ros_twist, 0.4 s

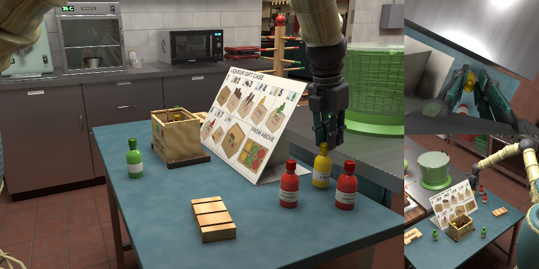R 697 -668 132, 20 -7 -98, -39 -92 -1, 22. Base. Camera -126 -859 417, 77 55 -32, 57 -82 -2

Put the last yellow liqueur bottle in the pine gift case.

twist: {linear: {x: -0.074, y: 0.030, z: 0.140}, angular: {x: 0.00, y: 0.02, z: -0.19}}
gripper: {position: 0.000}
cmd_vel: {linear: {x: 0.000, y: 0.000}, angular: {z: 0.000}}
